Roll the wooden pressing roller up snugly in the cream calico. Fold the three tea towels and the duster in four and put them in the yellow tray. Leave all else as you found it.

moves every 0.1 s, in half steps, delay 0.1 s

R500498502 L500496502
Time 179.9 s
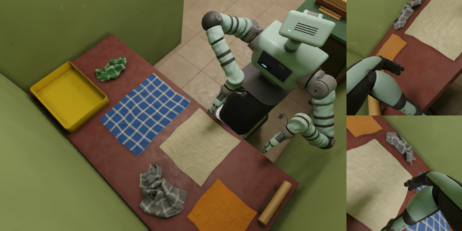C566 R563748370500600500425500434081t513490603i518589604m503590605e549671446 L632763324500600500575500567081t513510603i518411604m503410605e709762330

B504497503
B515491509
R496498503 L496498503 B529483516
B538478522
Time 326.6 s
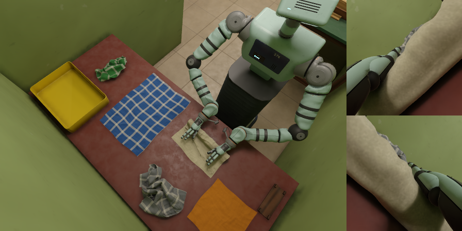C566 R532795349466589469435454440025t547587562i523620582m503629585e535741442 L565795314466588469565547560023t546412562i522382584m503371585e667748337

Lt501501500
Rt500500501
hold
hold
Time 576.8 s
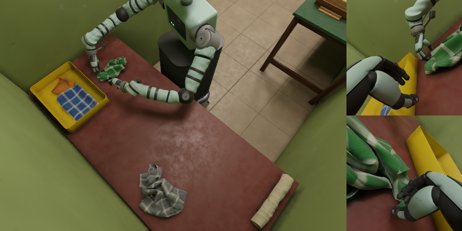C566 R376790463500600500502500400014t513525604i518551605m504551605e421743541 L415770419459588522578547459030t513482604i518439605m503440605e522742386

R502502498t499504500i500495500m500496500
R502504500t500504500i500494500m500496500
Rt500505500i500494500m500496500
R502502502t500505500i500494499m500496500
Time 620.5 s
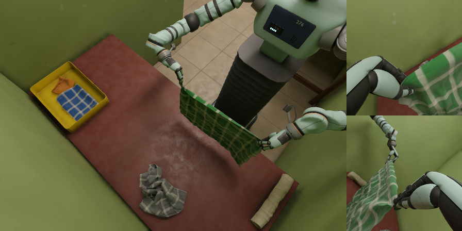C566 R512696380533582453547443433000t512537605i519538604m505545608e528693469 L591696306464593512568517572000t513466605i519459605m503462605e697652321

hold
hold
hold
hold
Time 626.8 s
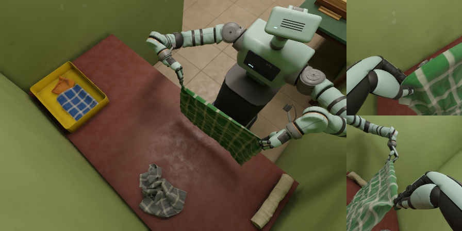C566 R513696381533582453547443433000t512537605i519537604m505545608e508721464 L591696307466593513568515572000t513466605i519459605m503462605e693683317

R514502536 L512502536512500490500
R520506543500502500500 L515504542516500485500
R522510547502502500500 L518508546516500485500
R524512546502502500500 L520514545516500485500
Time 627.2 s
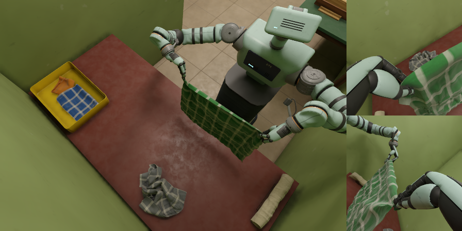C566 R516697389531582452546443432000t512537605i519537604m505544608e509723472 L594697316474594522568502573000t513466605i519459605m503462605e693681317

R528514544500502500500 L524516543516500485500
R529516540500502498500 L527518538514502487500
R531520537 L529522536514502487500
R533524535502502500500 L530526531512500490500
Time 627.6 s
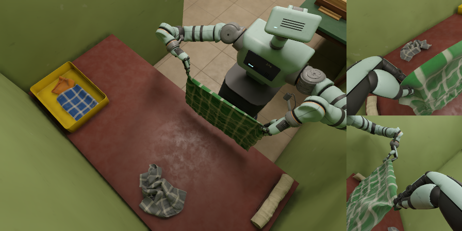C566 R522701398531582451544442431000t512537605i519537604m505544608e512727483 L600701325484593532568487572000t513466605i519459605m503462605e694679318

R532528533 L530528529510500490500
R530532529500500500500 L527532528508500490500
R525538524 L524538522507500493500
R515542516 L515542516505500495500
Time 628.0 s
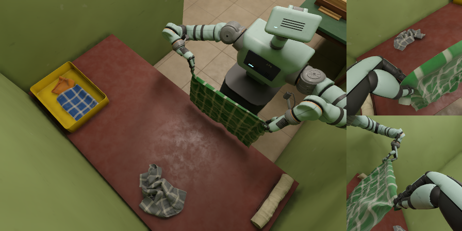C566 R528708405530582451543443430000t512537605i519537604m505544608e517733492 L606709332490592539566477571000t513466605i519459605m503462605e698680319

R505544505502500500500 L505544505
R492544491504500501500 L492544491499502496500
R484540480505500503500e501520482 L484540480497502496500
R477538476505500503500e498520476 L477538476497500496500
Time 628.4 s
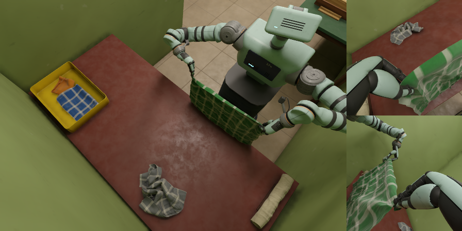C566 R528719405530583452543444430000t512537605i519538604m505544608e521740494 L606719332493591540566474570000t513466605i519459605m503462605e698682319

R475534474505500503500 L475536474497500496500
R475532474 L475532474496502499500
R475528474502502502500 L475528474
R473526472503504504500 L473526472496500499500
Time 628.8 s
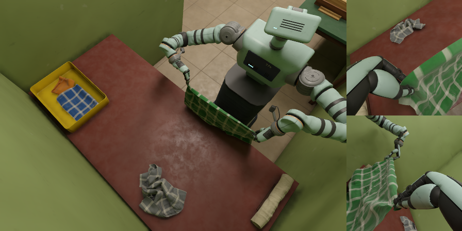C566 R522727398529584455544446428000t512537605i519538604m505544608e520744489 L600727325495592538566474570000t513466605i519459605m503462605e692687315

R470526469503504504500 L470526469496500499500
R470524469502504502500 L470526469
R472524468502504502500 L472526468496500501500
R472526470503504504500 L472526470496500499500
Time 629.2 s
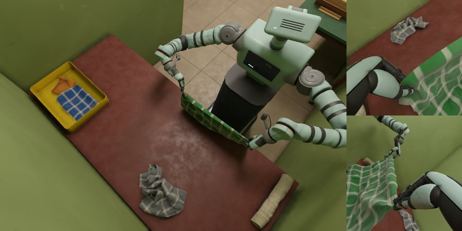C566 R515733391527586456543449426000t512537605i519538604m505544608e519745483 L593734318497593537566475570000t513466605i519459605m503462605e686691312

R473528472 L473528472496500499500
R475530472502502502500 L473530472
R475530474502504502500 L475530474496500501500
R475530474 L475532474496500501500
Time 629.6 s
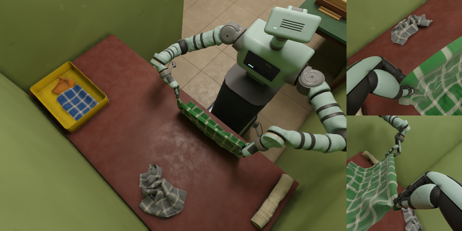C566 R509741384525587457543451424000t512537605i519538604m505544608e519746476 L586741311498594534566476571000t513466605i519459605m503462605e679696310

R475532474502504502500 L475532474496500501500
R475532474 L475532474496500501500
R477534474500504502500 L477534476496502499500
R475532474500504502500 L477534476496502499500
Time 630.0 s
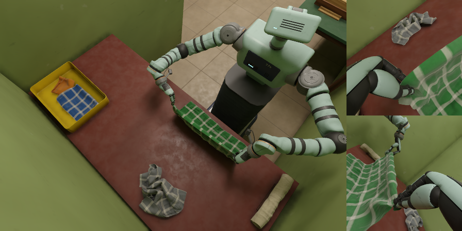C566 R502750377523588458541452423000t512537605i519538604m505544608e519749468 L580750304499595532567477571000t513466605i519459605m503462605e671703309

R475532476502504502500 L475532474494500501500
R477534476502506502500 L475534474494500501500
R477534476502506502500 L477536476494500501500
R477532476503508504500 L478534477494500501500
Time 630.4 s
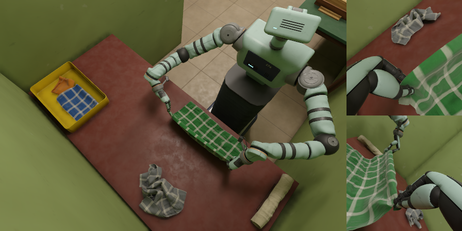C566 R497757372522588458539453421000t512537605i519538604m505544608e520749463 L575757299499596529567479571000t513466605i519459605m503462605e666707309

R477534476503510504500 L477534476494500501500
R477534476503510504500 L477536476492500501500
R477534476505510503500 L478534477492500499500
R480532479504510501500 L480530479492500501500
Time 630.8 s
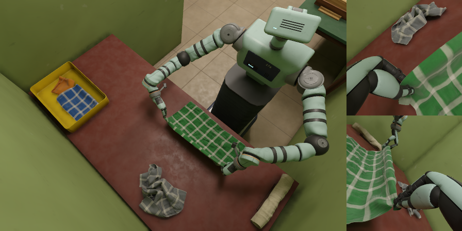C566 R492766366518590459535456417000t512538605i519538604m505545608e521750456 L569766293499597524567482572000t513466605i519459605m503462605e660712310

R483526483502510502500 L483528483492502501500
R490520488502508502500 L488520488494502501500
R494510491500506502500 L495512493496500501500
R497502496500504502500 L497504496
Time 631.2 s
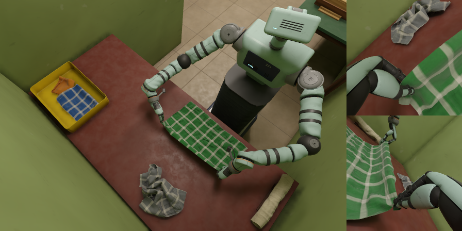C566 R488772362514591460530458414000t512538605i519538604m505545608e522750451 L565772289500598520568486572000t513466605i519459605m503462605e655717311

hold
L502496502
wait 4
L502498500
hold
hold
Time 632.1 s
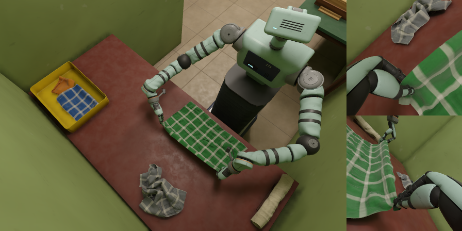C566 R488772362514591460529458414000t512538605i519538604m505545608e522750451 L565773288499598520568486572000t513466605i519459605m503462605e654717312

hold
B504500500
B515500500
B529499500
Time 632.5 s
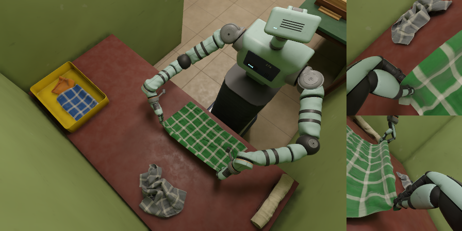C566 R487771361513591460529458414000t512538605i519538604m505545608e520750449 L564772287499598519568487572000t513466605i519459605m503462605e652717309

B537499500
B537500500
B529500500
B515499500
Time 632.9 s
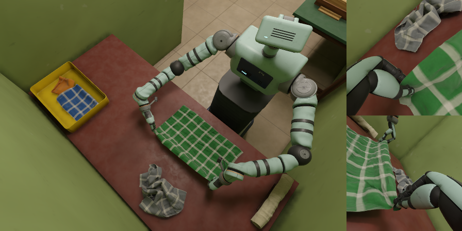C566 R475774348514591461529458414000t512538605i519538604m505544608e512750439 L552774275500598520568485572000t513466605i519459605m503462605e643718301

hold
hold
hold
hold
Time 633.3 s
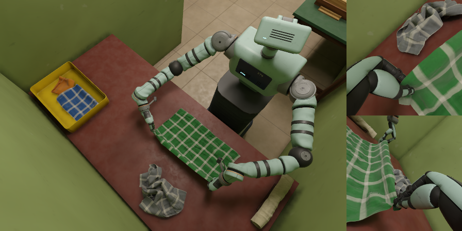C566 R476771349513591460529458414000t512538605i519538604m505544608e509750438 L553771276499598519568487572000t513466605i519459605m503462605e642717298

L495506493
hold
hold
hold
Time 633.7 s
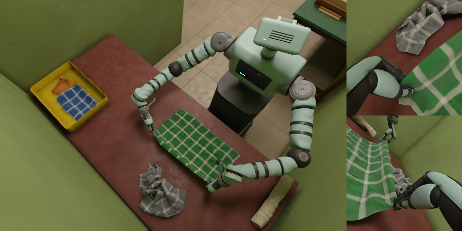C566 R475773348514591460529458414000t512538605i519538604m505544608e509750438 L552773274499598520568486572000t513466605i519459605m503462605e641717298

hold
hold
R497502496 L497502496
R495504493500502500500 L495504495
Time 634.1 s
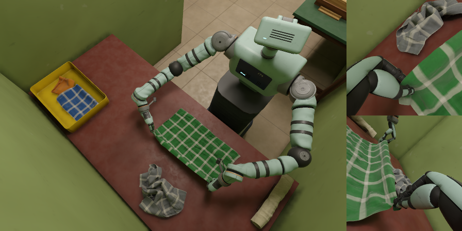C566 R475772348514591460529458414000t512538605i519538604m505544608e509750438 L552773275499598520568486572000t513466605i519459605m503462605e641717298

R492508489500504502500 L492508491500500498500
R490512488502506502500 L490512488499500496500
R485518484502508502500 L485518486499500496500
R485522484500508502500 L485522484499500496500
